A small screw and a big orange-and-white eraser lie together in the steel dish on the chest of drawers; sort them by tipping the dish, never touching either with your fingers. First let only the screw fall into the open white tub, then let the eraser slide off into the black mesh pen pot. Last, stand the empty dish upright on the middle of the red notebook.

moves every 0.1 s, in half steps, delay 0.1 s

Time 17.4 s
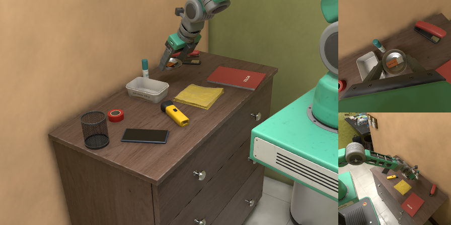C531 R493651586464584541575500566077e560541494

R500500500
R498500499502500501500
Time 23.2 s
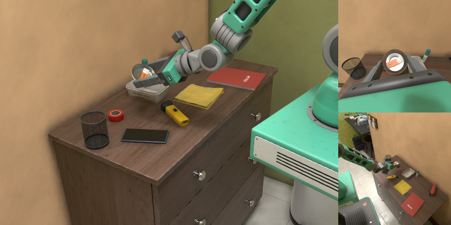C531 R472635532423541550545478587077e566531467

R509526378468492472500
R507528379474490474500
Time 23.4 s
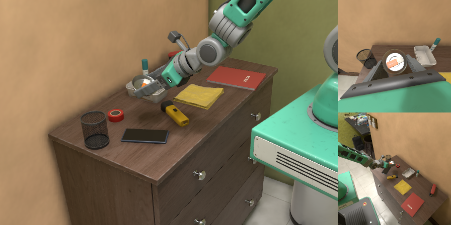C531 R474638516429559539540487591077e569525460

R506526381478490475500
R508528382478488475500
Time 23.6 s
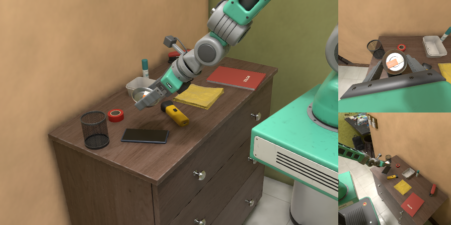C531 R474641506433566533537491593077e571522456

R509542386480488476500
R507562402484490477500
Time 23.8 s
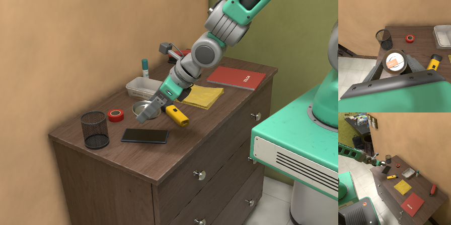C531 R476645490439576523531496595077e572521453

R504582426488492478500
R501590459492494483500
